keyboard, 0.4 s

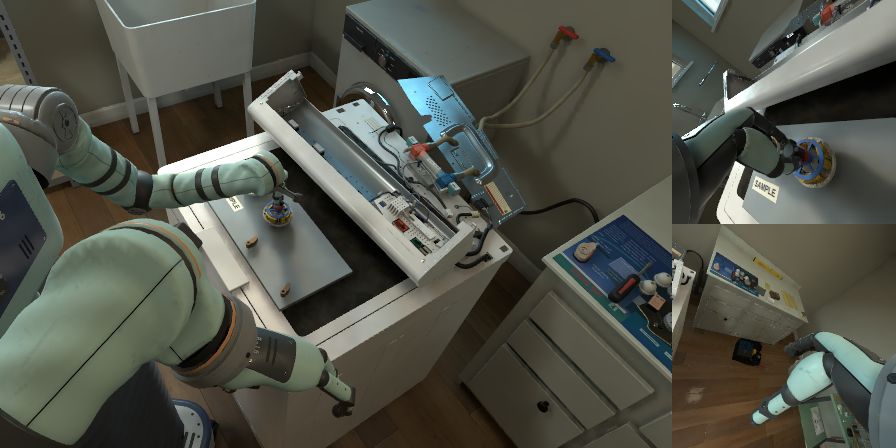R 3 440 157, 0 100 0, 100 0 -9, 81, tips 13 -10 103, 18 89 104, 3 90 105. L -40 876 778, 0 100 0, -17 0 -98, 9, tips 13 -23 104, 13 -54 105, 5 -37 62. Base. Camera 969, 9 77 63, 99 -11 0

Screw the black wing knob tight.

R> w2 L> f2 e45 x9 thumb 1 -9 -3 index 1 8 -2 middle 0 0 -5
